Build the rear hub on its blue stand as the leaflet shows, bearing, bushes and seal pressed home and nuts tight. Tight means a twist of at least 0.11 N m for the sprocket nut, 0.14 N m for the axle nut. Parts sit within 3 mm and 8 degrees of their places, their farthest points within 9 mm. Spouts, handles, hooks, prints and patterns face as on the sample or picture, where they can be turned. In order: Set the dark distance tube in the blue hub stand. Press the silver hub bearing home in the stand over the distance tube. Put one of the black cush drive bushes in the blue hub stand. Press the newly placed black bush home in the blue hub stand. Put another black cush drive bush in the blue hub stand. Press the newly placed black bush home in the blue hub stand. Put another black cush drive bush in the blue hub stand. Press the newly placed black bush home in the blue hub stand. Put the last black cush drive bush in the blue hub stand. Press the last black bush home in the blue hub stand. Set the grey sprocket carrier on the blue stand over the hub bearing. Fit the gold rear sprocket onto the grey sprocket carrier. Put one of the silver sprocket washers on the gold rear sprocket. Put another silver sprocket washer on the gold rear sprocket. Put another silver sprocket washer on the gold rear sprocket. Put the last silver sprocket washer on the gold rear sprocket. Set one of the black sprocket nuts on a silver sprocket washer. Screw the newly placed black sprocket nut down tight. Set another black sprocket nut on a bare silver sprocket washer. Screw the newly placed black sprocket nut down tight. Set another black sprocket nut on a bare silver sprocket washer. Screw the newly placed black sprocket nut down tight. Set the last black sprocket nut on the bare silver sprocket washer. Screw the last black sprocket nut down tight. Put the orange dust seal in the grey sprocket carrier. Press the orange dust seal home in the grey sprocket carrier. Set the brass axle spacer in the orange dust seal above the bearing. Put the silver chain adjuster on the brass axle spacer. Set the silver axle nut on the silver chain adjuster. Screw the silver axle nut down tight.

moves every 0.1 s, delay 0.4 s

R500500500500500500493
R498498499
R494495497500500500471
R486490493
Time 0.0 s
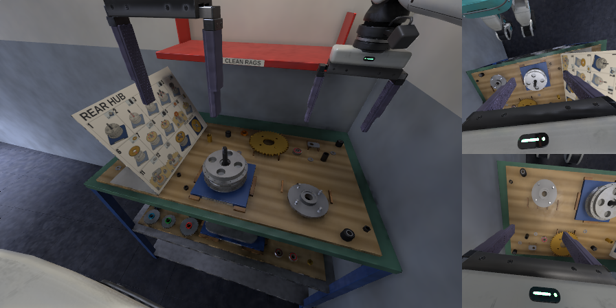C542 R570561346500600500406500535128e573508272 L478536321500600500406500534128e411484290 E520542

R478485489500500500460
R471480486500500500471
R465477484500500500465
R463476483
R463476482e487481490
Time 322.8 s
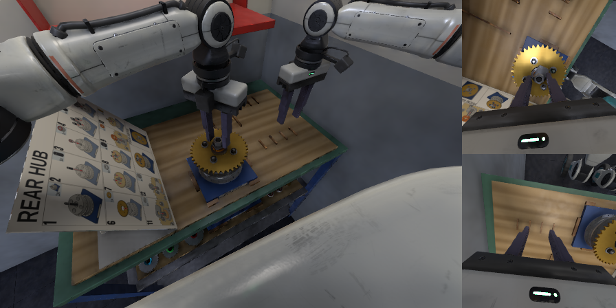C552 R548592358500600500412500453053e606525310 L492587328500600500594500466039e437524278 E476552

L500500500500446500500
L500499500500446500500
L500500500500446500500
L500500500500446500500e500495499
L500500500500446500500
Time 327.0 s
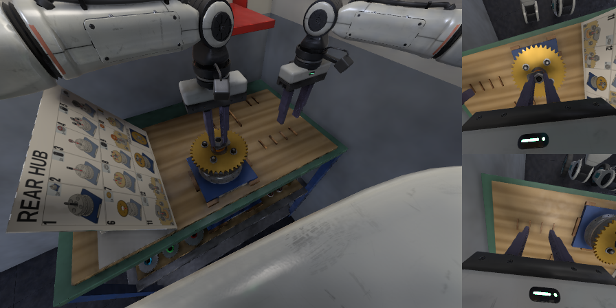C552 R548592358500600500412500453053e606525310 L492587328500600500402500482023e438517277 E476552

L500501500500554500500
L500501500500554500500
L499501500500554500500e499504501
L499501500500554500500
L499501500500554500500
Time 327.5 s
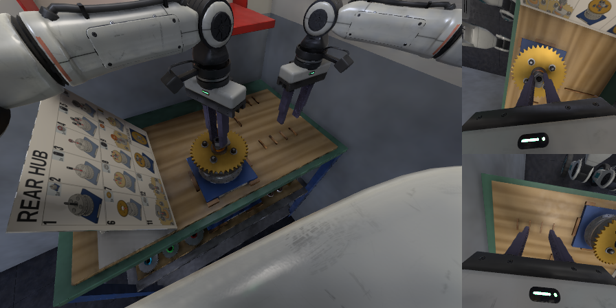C552 R548592358500600500412500453053e606525310 L492587328500600500435500576023e437519277 E476552

L499501500500554500500e500503501
L499501500500554500500
L499501500500554500500
L499501500500554500500e499502500
L500501500500554500500
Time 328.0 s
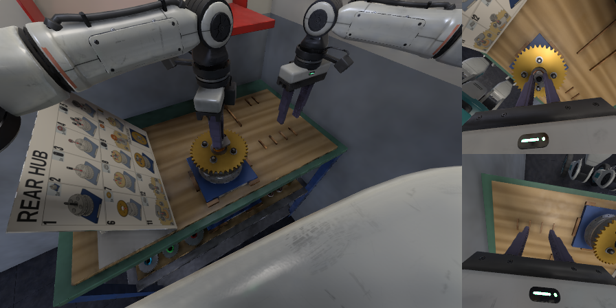C552 R548592358500600500412500453053e606525310 L492587328500600500533500594023e437522277 E476552

L500501500500555500500
L500501501500555500500
L500501501500553500500e499500499
L500501501500549500500
L500501500500542500516
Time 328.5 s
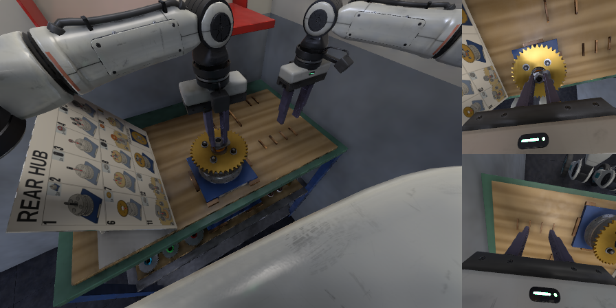C552 R548592358500600500412500453053e606525310 L492587328500600500596500529023e437523278 E476552

L500501500500524500500
L500501500500508500500
hold
hold
hold
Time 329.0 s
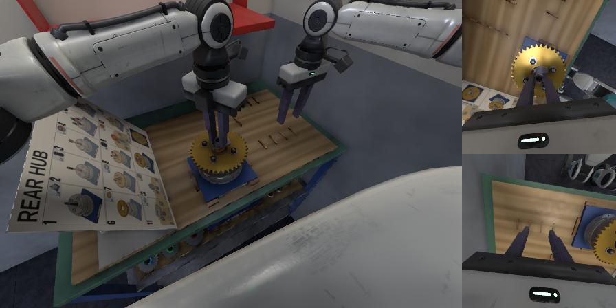C552 R548592358500600500412500453053e606525310 L492587328500600500582500442023e437525278 E476552

L500499500500497500500
L500499500500482500500
L500500501500465500500
L500500500500454500500e499497499
L500500500500448500500
